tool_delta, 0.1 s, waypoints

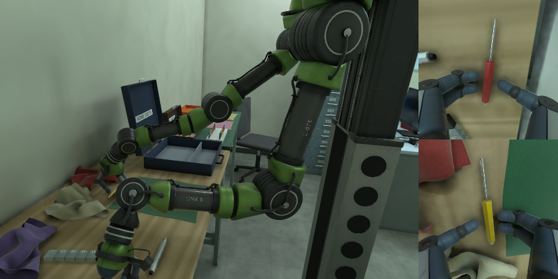R -349 534 905, 0 100 0, 98 0 -18, 28, tips 0 -23 129, 12 22 130, -12 22 130. L -182 535 456, 0 100 0, -34 0 -94, 28, tips 0 23 130, 12 -22 130, -12 -22 130. Base. Camera 1356, 1 31 95, 100 -5 0

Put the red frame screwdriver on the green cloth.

R500500502500500500501t500500500i500500500m500500500 L500500502500500500501t500500500i500500500m500500500 B500500500
